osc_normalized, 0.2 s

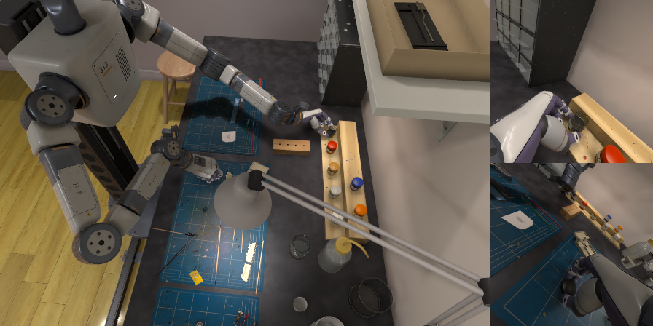R 402 -99 19, 0 0 -100, 96 28 0, 27, tips 16 27 124, 23 69 125, 5 68 125, -10 43 56, -22 42 51. L 807 198 31, 79 -28 -55, -34 -94 0, 13, tips 13 -27 124, 15 -66 125, 7 -45 63, -10 -43 56, -22 -42 51. Base. Camera 657 -608 958, -12 53 -84, 97 23 0

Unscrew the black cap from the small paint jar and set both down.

[0.000, 0.000, 0.000, 0.000, 0.000, 0.000, 0.75, 0.000, 0.000, 0.000, 0.000, 0.000, 0.000, 0.000, 0.000, 0.000, 0.000, 0.000, 0.000, 0.000, 0.000, 0.000, 0.005, -0.005, -0.018, 0.000, 0.000, 0.000, 0.99, 0.000, 0.000, 0.000, 0.000, 0.000, 0.000, 0.000, 0.000, 0.000, 0.000, 0.000, 0.000, 0.000, 0.000, 0.000, 0.000, 0.000, 0.000]
